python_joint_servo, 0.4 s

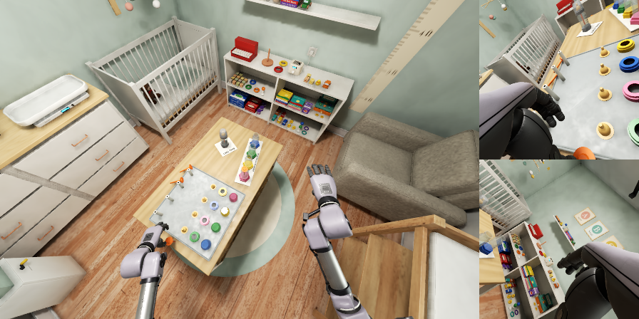R joints -25 12 128 -25 -43 16, 408 -369 1163, 42 -38 -82, 89 2 45, 96, tips 15 -12 123, 26 105 124, 5 106 125, -16 106 122, -40 102 103. L joints -22 14 103 13 -44 1, 347 338 930, -1 -1 -100, -100 4 1, 50, tips 15 -14 124, 23 -79 125, 5 -79 126, -11 -40 66, -27 -38 60. Torso joints 784. Base. Camera 224 -12 1800, 48 -9 -87, -19 -98 0
right.servo_j([-0.436, 0.208, 2.234, -0.439, -0.757, 0.288])
right.gripper.move(0.096)
right.move_thumb(0.015, -0.012, 0.123)
right.move_index(0.026, 0.105, 0.124)
right.move_middle(0.005, 0.106, 0.125)
right.move_ring(-0.016, 0.106, 0.122)
right.move_little(-0.040, 0.102, 0.103)
left.servo_j([-0.388, 0.244, 1.796, 0.223, -0.762, 0.023])
left.gripper.move(0.050)
left.move_thumb(0.015, -0.014, 0.124)
left.move_index(0.023, -0.079, 0.125)
left.move_middle(0.005, -0.079, 0.126)
left.move_ring(-0.011, -0.040, 0.066)
left.move_little(-0.027, -0.038, 0.060)
torso.move(0.784)
base.move(0.000, 0.000, 0.000)

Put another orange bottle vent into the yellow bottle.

left.servo_j([-0.425, 0.235, 1.726, 0.232, -0.649, -0.011])
left.move_index(0.024, -0.079, 0.125)
